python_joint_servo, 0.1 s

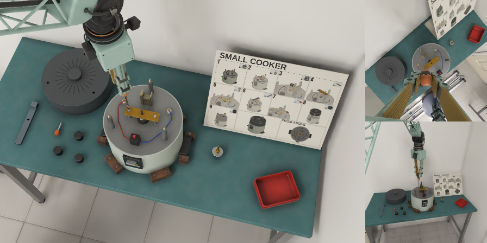R joints 28 31 96 0 52 20, 725 -369 1125, 2 -2 -100, -74 -67 0, 32. Torso joints 146. Base. Camera 168 -679 2141, 43 10 -90, 24 -97 0
arm.servo_j([0.486, 0.541, 1.669, -0.007, 0.904, 0.352])
arm.gripper.move(0.032)
torso.move(0.146)
base.move(0.000, 0.000, 0.000)

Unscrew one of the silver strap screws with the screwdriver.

arm.servo_j([0.486, 0.542, 1.669, -0.007, 0.904, 0.349])
arm.gripper.move(0.000)
